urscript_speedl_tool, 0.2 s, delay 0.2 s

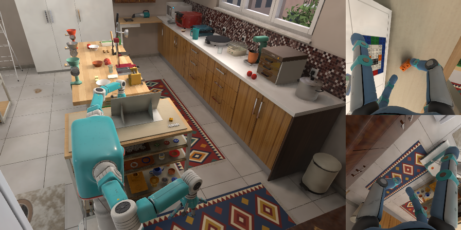R 107 972 639, 1 100 0, -43 0 90, 18, tips 0 -15 123, 95 0 110, 0 16 123, -96 0 108. L -420 1140 1797, 4 97 -22, -97 9 23, 42, tips 0 28 123, 92 0 112, 0 -28 123, -95 0 110. Base. Camera 1202, 2 56 83, 100 -4 0

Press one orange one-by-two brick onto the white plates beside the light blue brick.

speedl(in_tool([0.000, 0.000, 0.000, 0.00, 0.00, 0.00]), a=5) # right
rq_move(216) # right
set_thumb([0.000, 0.000, 0.000]) # right
set_index([0.000, 0.000, 0.000]) # right
set_middle([0.000, 0.000, 0.000]) # right
set_ring([0.000, 0.000, 0.000]) # right
speedl(in_tool([-0.011, -0.001, 0.050, 0.00, 0.00, 0.00]), a=5) # left
rq_move(170) # left
set_thumb([0.000, 0.000, 0.000]) # left
set_index([0.000, 0.000, 0.000]) # left
set_middle([0.000, 0.000, 0.000]) # left
set_ring([0.000, 0.000, 0.000]) # left
set_base([0.000, 0.000, 0.00])
